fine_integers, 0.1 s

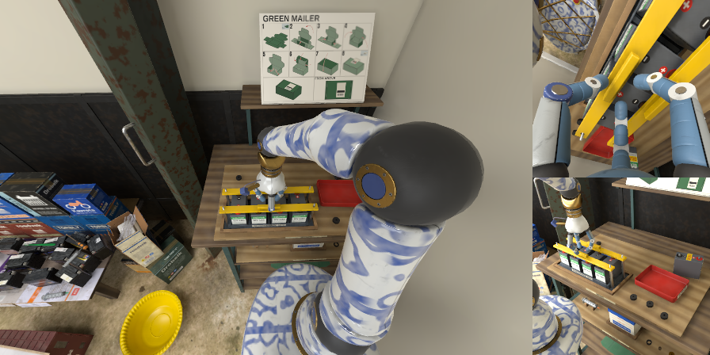R 400 121 1005, -1 1 -100, 100 1 -1, 36, tips 0 -26 147, 23 13 146, -22 13 146. Base. Camera 19 148 1549, 67 -3 -74, -4 -100 0
39993,12091,100543,-22025,-22271,25,3614,0,-2623,14687,2284,1263,14609,-2248,1284,14623,0,0,0

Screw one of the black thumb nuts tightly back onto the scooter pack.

39901,7678,102241,-19207,-24752,40,3619,0,-2604,14682,2337,1310,14667,-2265,1282,14619,-2,-7,0
